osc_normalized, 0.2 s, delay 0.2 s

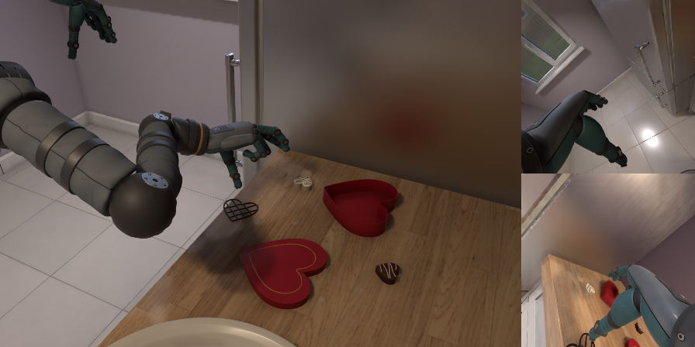R 400 -426 991, 31 -44 -84, 69 -51 52, 96, tips 15 -12 123, 23 106 124, 6 106 125, -10 41 66, -21 39 60. L 426 -5 1162, 0 0 -100, -100 0 0, 96, tips 15 12 123, 21 -106 124, 4 -106 125, -13 -107 122, -28 -104 102. Camera -289 -777 1492, 74 38 -56, 45 -89 0

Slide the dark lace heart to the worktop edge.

[-0.062, -0.035, 0.013, -0.011, -0.106, -0.068, -1.00, 0.000, 0.000, 0.000, 0.000, 0.000, 0.000, 0.000, 0.000, 0.000, 0.000, 0.000, 0.000, 0.000, 0.000, 0.000, 0.000, 0.000, 0.000, 0.000, 0.000, 0.000, -1.00, 0.000, 0.000, 0.000, 0.000, 0.000, 0.000, 0.000, 0.000, 0.000, 0.000, 0.000, 0.000, 0.000, 0.000, 0.000]
